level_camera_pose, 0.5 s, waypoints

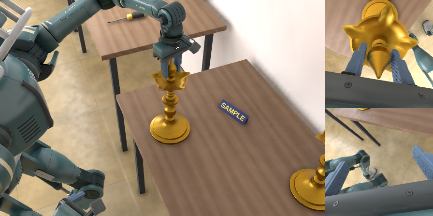R -148 755 382, 26 67 70, 82 23 -52, 110. L 26 740 867, 0 100 1, -78 1 -63, 41. Base. Camera 1032, 0 73 69, 100 0 0
R463689346526567570582523448110 L506685467500600501422501437041 B500500500

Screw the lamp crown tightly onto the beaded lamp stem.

L507685467501600502527501404041
